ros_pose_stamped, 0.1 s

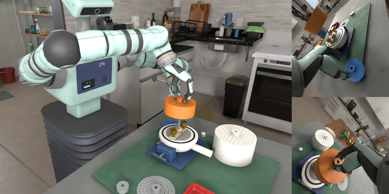R 525 26 215, 0 0 -100, 100 0 0, 18, tips 13 22 105, 20 51 106, 5 53 105. L 419 150 75, 0 0 -100, -77 64 0, 52, tips 12 -7 105, 20 -72 106, 5 -71 105. Base. Camera 848 -534 491, -59 70 -40, 76 65 0
right_pose: {position: {x: 0.5249, y: 0.0258, z: 0.2154}, orientation: {x: -0.705, y: -0.709, z: -0.002, w: 0.000}}
right_gripper: {position: 0.0177}
right_thumb: {thumb_x: 0.0126, thumb_y: 0.0215, thumb_z: 0.1046}
right_index: {index_x: 0.0203, index_y: 0.0509, index_z: 0.1062}
right_middle: {middle_x: 0.0054, middle_y: 0.0527, middle_z: 0.1050}
left_pose: {position: {x: 0.4190, y: 0.1498, z: 0.0745}, orientation: {x: 0.425, y: -0.905, z: 0.000, w: 0.001}}
left_gripper: {position: 0.0518}
left_thumb: {thumb_x: 0.0124, thumb_y: -0.0071, thumb_z: 0.1048}
left_index: {index_x: 0.0204, index_y: -0.0717, index_z: 0.1055}
left_middle: {middle_x: 0.0054, middle_y: -0.0713, middle_z: 0.1052}
base: {forward: 0.0000, left: 0.0000, turn_left: 0.000}

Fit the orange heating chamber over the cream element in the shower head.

right_pose: {position: {x: 0.5254, y: 0.0263, z: 0.2088}, orientation: {x: -0.705, y: -0.709, z: -0.002, w: 0.000}}
right_gripper: {position: 0.0029}
right_thumb: {thumb_x: 0.0144, thumb_y: 0.0352, thumb_z: 0.1013}
right_index: {index_x: 0.0188, index_y: 0.0429, index_z: 0.1038}
right_middle: {middle_x: 0.0051, middle_y: 0.0468, middle_z: 0.1028}
left_pose: {position: {x: 0.4191, y: 0.1497, z: 0.0745}, orientation: {x: 0.425, y: -0.905, z: 0.000, w: 0.001}}
left_gripper: {position: 0.0522}
left_thumb: {thumb_x: 0.0125, thumb_y: -0.0074, thumb_z: 0.1047}
left_index: {index_x: 0.0204, index_y: -0.0719, index_z: 0.1055}
base: {forward: 0.0000, left: -0.0001, turn_left: 0.000}
